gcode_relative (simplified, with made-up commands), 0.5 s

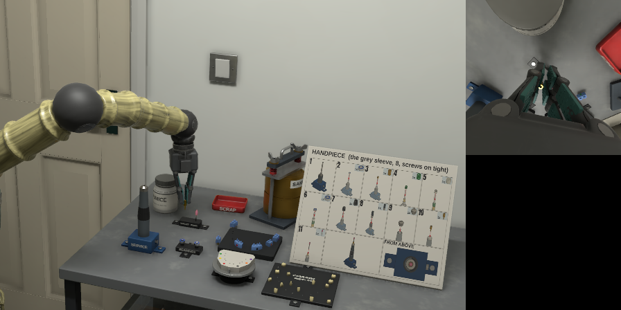R 755 -51 87, 4 -6 -100, 100 6 3, 8. Base. Camera 562 -1902 896, 17 93 -34, 99 -16 5

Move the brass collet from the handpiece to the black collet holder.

G91 G1 X0.2 Y0.1 Z-12.6 A0.1 B-0.1 C2.2 S0.0
